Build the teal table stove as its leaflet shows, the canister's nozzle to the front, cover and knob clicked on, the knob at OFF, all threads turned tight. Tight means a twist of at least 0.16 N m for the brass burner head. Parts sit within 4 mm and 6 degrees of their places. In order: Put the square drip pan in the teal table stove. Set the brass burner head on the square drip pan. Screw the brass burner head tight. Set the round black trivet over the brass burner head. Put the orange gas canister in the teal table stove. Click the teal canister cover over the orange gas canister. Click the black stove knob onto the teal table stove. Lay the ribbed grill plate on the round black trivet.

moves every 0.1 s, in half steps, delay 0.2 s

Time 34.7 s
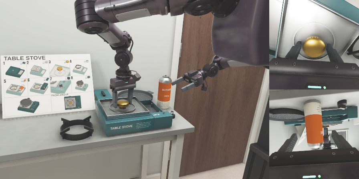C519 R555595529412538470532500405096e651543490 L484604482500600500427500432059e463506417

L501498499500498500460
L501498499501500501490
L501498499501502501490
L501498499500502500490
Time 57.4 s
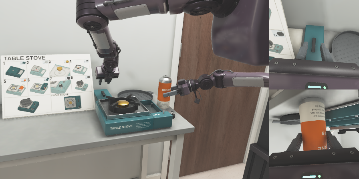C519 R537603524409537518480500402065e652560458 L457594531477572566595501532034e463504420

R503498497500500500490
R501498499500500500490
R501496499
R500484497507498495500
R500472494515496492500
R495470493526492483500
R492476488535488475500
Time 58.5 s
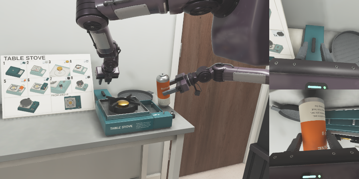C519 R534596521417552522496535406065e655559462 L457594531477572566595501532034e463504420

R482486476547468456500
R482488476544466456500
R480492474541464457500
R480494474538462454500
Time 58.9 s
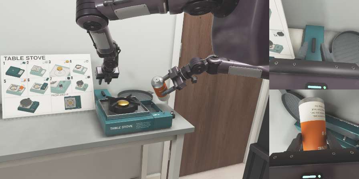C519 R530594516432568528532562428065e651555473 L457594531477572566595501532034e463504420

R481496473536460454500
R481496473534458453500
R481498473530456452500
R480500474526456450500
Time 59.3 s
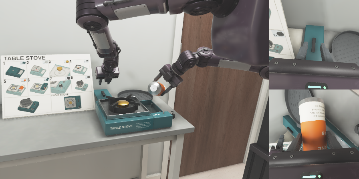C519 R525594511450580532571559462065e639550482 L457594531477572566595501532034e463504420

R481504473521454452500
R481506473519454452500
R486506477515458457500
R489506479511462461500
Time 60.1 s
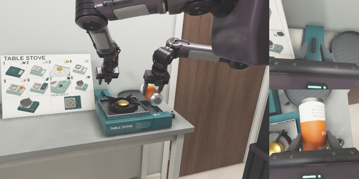C519 R517597501486593535596504528065e606542479 L457594531477572566595501532034e463504420

hold
hold
R503514500501500499500
R503534500500500497500
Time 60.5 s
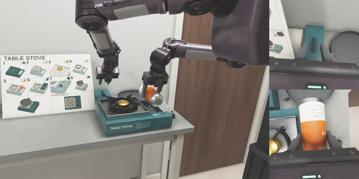C519 R517598501488593535595501531065e606541479 L457594531477572566595501532034e463504420

R504540501
R503538500
R504534498
R504528498
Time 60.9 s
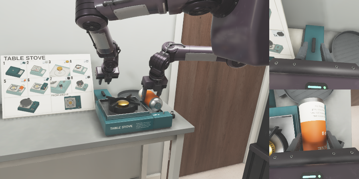C519 R517607501489593535595499531065e606540481 L457594531477572566595501532034e463504420

R504520498
R501512499500500500510
R503506497500500500505
R503500497
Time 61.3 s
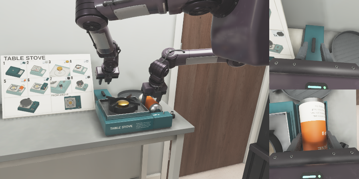C519 R517612502489593535595499531065e606540481 L457594531477572566595501532034e463504420

hold
hold
hold
hold
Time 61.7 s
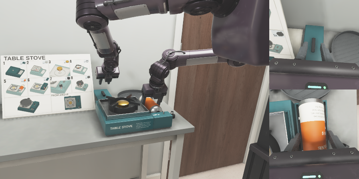C519 R518612502489593535595500531070e606540481 L457593531477572566595501532034e463504420

hold
hold
R501470499 L498524511501502499500
R504442498501500501460e503506494 L493552526
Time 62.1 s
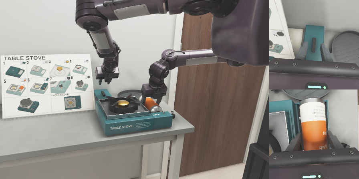C519 R517612501489593535595500531070e606540481 L457594531477572566595501532034e463504420

R511430499501498501460 L494558527500502500500
R526432501501496501460 L498546520
R551440503506492503500 L498538511
R575448506510490504500e567550476 L500532506500500500466
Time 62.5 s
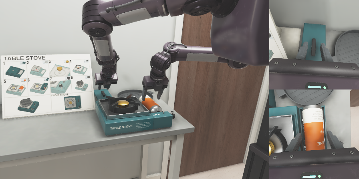C519 R519599502487593535594500533069e609543480 L455605537479572566595500531034e468510428

R590456508512488505467e586560461 L503518503
R595462510512488505500e594552461 L503504500
R597470511512488505500e599536470
R597476509512488505500e605520484
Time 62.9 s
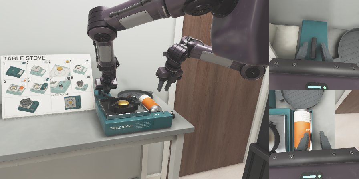C519 R537589504480589541591502541030e627554472 L455610538479572566595500531034e470513431

R597480509512488505500e615502501
R598484510512488505500
R594490509510488504500
R590494510510488504500
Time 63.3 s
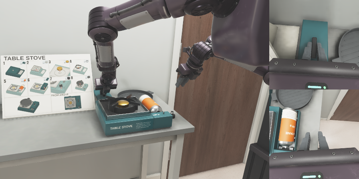C519 R560584506471583547586501550022e652555472 L455610538479572566595500531013e470513431

R587502508510488504500
R587506508509488505500
R580510507507488504500
R570512506507490504500 L503498497
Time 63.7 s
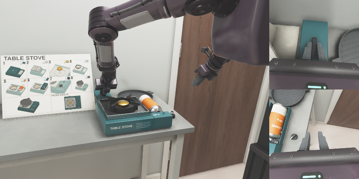C519 R576585508465579550582500557022e682530487 L455610538479572566595500531013e470513431

R550510504506494505500
R524502503
R506500500
hold
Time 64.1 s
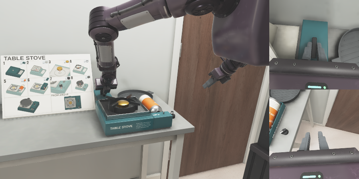C519 R587586509461577551579500561022e695517484 L455610538479572566595500531013e470513431

hold
L501472499
L503442497
L505412497e478454480
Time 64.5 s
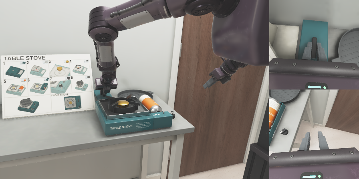C519 R587587509461577551579500561022e695517484 L455609538479572566595500531013e469512430

L514402491
L525400484
L536404478
L549414472
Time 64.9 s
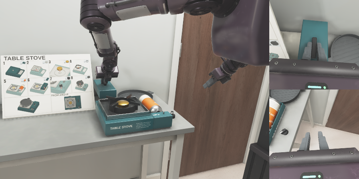C519 R587586509461577551579500561022e695517484 L458589536479572566595500531013e464502423

L560428465
L573446458
L582462453
L588482450
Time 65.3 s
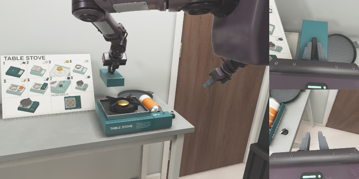C519 R587586509461577551579500561022e695517484 L473573527479572566595500531013e461497414

L589496448
L591508450e502500507
L588516450e502504513
L586524451
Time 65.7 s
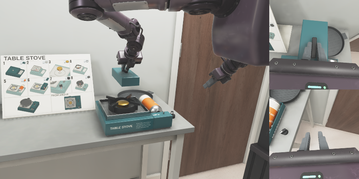C519 R587586509461577551579500561022e695517484 L489572518479572566595500531013e461496412

L585534450
L581538451
L577544453
L563546462
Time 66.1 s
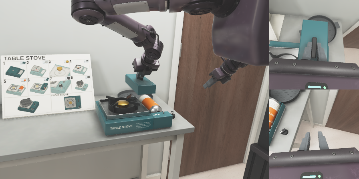C519 R587586509461577551579500561022e695517484 L508579507478572566595500531013e462501416

L547542472
L523524483
L507506493
hold
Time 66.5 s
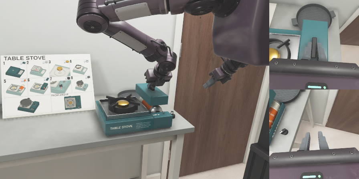C519 R587586509461577551579500561022e694517484 L518588501478572566595500531013e464506421

hold
L500520500
L500540500
L500544500
L501538499
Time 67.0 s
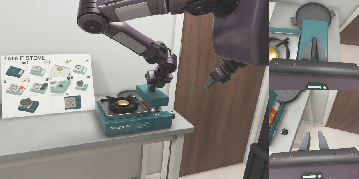C519 R587586509461577551579500561022e695517484 L518591501479572566595500531013e465506423

L501528499e510506522
L501520499
L500514500
L500512497
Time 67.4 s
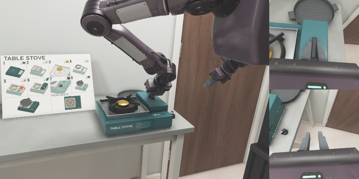C519 R587586509461577551579500561022e694517484 L518599502479572566595500531013e467508427

L499514499
L499518501
L497524503
L497528503
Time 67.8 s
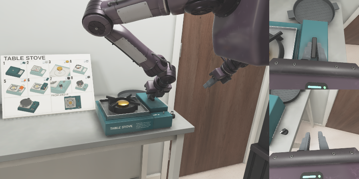C519 R587586508461576551579500561022e694517484 L518600502478571567595500531013e467508428

hold
L497526503
hold
hold
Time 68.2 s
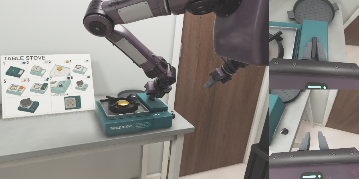C519 R587586508461576551579500561022e694517484 L518601502478571567595500531013e467508429

L497518500
L499510499
L500502497
L503494497
hold
